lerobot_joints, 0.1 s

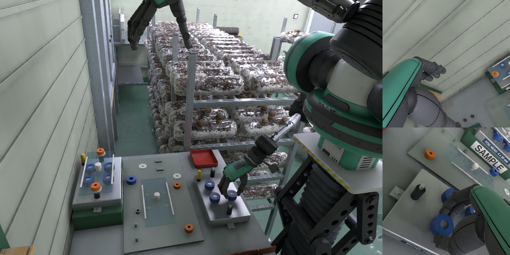R joints -32 26 -27 130 -19 -60 44, 259 -125 56, 1 3 -100, 100 -1 1, 30, tips 15 24 124, 24 69 125, 6 69 125, -10 42 56, -22 42 51. L joints 121 5 -85 61 -98 91 -125, 532 -50 605, 0 0 -100, -100 0 0, 96, tips 15 12 123, 21 -106 124, 4 -106 125, -13 -107 122, -28 -104 102. Torso joints 446. Base. Camera 603 526 720, -22 -85 -48, -97 22 6
{"right_j1.pos": -32.5, "right_j2.pos": 25.8, "right_j3.pos": -26.9, "right_j4.pos": 130.1, "right_j5.pos": -18.8, "right_j6.pos": -59.8, "right_j7.pos": 44.0, "right_grip.pos": 32, "right_thumb_x.pos": 15.1, "right_thumb_y.pos": 23.6, "right_thumb_z.pos": 124.3, "right_index_x.pos": 23.7, "right_index_y.pos": 69.2, "right_index_z.pos": 124.9, "right_middle_x.pos": 6.1, "right_middle_y.pos": 68.9, "right_middle_z.pos": 125.3, "right_ring_x.pos": -10.1, "right_ring_y.pos": 42.0, "right_ring_z.pos": 56.4, "right_little_x.pos": -21.8, "right_little_y.pos": 41.7, "right_little_z.pos": 51.3, "left_j1.pos": 120.6, "left_j2.pos": 5.2, "left_j3.pos": -84.9, "left_j4.pos": 61.1, "left_j5.pos": -97.7, "left_j6.pos": 91.0, "left_j7.pos": -124.5, "left_grip.pos": 100, "left_thumb_x.pos": 15.0, "left_thumb_y.pos": 12.0, "left_thumb_z.pos": 123.1, "left_index_x.pos": 21.1, "left_index_y.pos": -105.7, "left_index_z.pos": 124.2, "left_middle_x.pos": 3.9, "left_middle_y.pos": -106.2, "left_middle_z.pos": 125.3, "left_ring_x.pos": -12.6, "left_ring_y.pos": -106.9, "left_ring_z.pos": 121.5, "left_little_x.pos": -28.1, "left_little_y.pos": -104.4, "left_little_z.pos": 102.2, "t1.pos": 446.2, "forward.pos": 0.0, "left.pos": 0.0, "turn_left.pos": 0.0}

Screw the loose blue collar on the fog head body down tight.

{"right_j1.pos": -33.1, "right_j2.pos": 13.1, "right_j3.pos": -28.8, "right_j4.pos": 127.2, "right_j5.pos": -36.4, "right_j6.pos": -70.1, "right_j7.pos": 58.7, "right_grip.pos": 17, "right_thumb_x.pos": 17.6, "right_thumb_y.pos": 39.1, "right_thumb_z.pos": 120.4, "right_index_x.pos": 22.9, "right_index_y.pos": 63.9, "right_index_z.pos": 124.0, "right_middle_x.pos": 6.0, "right_middle_y.pos": 62.1, "right_middle_z.pos": 123.3, "right_ring_x.pos": -10.4, "right_ring_y.pos": 41.8, "right_ring_z.pos": 56.6, "right_little_x.pos": -21.3, "right_little_y.pos": 41.3, "right_little_z.pos": 51.5, "left_j1.pos": 120.6, "left_j2.pos": 4.7, "left_j3.pos": -85.0, "left_j4.pos": 60.5, "left_j5.pos": -97.8, "left_j6.pos": 90.9, "left_j7.pos": -124.7, "left_grip.pos": 100, "left_thumb_x.pos": 15.0, "left_thumb_y.pos": 12.0, "left_thumb_z.pos": 123.1, "left_index_x.pos": 21.1, "left_index_y.pos": -105.7, "left_index_z.pos": 124.2, "left_middle_x.pos": 3.9, "left_middle_y.pos": -106.2, "left_middle_z.pos": 125.3, "left_ring_x.pos": -12.6, "left_ring_y.pos": -106.9, "left_ring_z.pos": 121.5, "left_little_x.pos": -28.1, "left_little_y.pos": -104.4, "left_little_z.pos": 102.2, "t1.pos": 446.3, "forward.pos": 0.0, "left.pos": -0.1, "turn_left.pos": 0.0}
